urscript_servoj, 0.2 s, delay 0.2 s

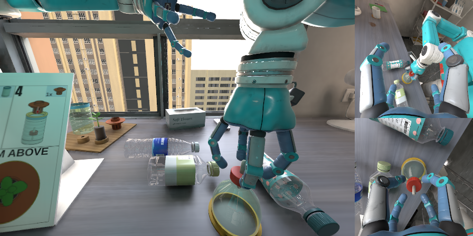R joints 92 17 -76 98 89 -87 -91, 348 42 117, 0 -1 -100, -98 -17 0, 47, tips 0 -30 123, 30 0 123, 0 30 123, -30 0 123. L joints 84 85 -64 110 -23 54 -80, 418 170 369, 0 -90 -44, -34 -41 84, 122, tips 0 67 123, 68 0 123, 0 -67 123, -67 0 123. Torso joints 396. Base. Head 32 18. Camera 157 49 252, 81 50 -31, 53 -85 0
servoj([1.6073, 0.3043, -1.3328, 1.7136, 1.5560, -1.5167, -1.5949]) # right
rq_move(160) # right
set_thumb([0.000, -0.030, 0.123]) # right
set_index([0.030, 0.000, 0.123]) # right
set_middle([0.000, 0.030, 0.123]) # right
set_ring([-0.030, 0.000, 0.123]) # right
servoj([1.4612, 1.4805, -1.1133, 1.9114, -0.3961, 0.9495, -1.3973]) # left
rq_move(9) # left
set_thumb([0.000, 0.067, 0.123]) # left
set_index([0.068, 0.000, 0.123]) # left
set_middle([0.000, -0.067, 0.123]) # left
set_ring([-0.067, 0.000, 0.123]) # left
set_torso([0.396])
set_base([0.000, 0.000, 0.0000])
set_head([0.5566, 0.3159])

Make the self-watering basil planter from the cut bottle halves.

servoj([1.5833, 0.2929, -1.3563, 1.7106, 1.5260, -1.4966, -1.5913]) # right
rq_move(187) # right
set_thumb([0.000, -0.024, 0.124]) # right
set_index([0.022, 0.000, 0.123]) # right
set_middle([0.000, 0.022, 0.123]) # right
set_ring([-0.022, 0.000, 0.123]) # right
set_thumb([0.000, 0.068, 0.123]) # left
set_middle([0.000, -0.067, 0.124]) # left
set_ring([-0.068, 0.000, 0.123]) # left
set_base([0.000, 0.000, -0.0001])
set_head([0.5547, 0.3159])
